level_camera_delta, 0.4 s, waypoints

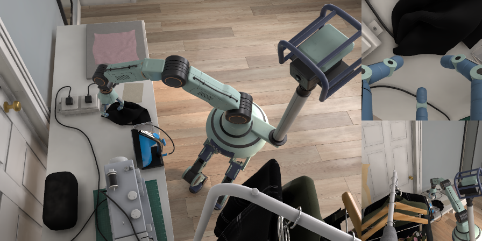R -293 1362 943, 1 100 -1, 56 -1 -83, 62, tips 0 -39 147, 34 20 146, -34 19 146. Camera 1479, 4 84 54, 100 -4 0

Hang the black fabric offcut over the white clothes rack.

R460506520501491501499t500500500i500500500m500500500
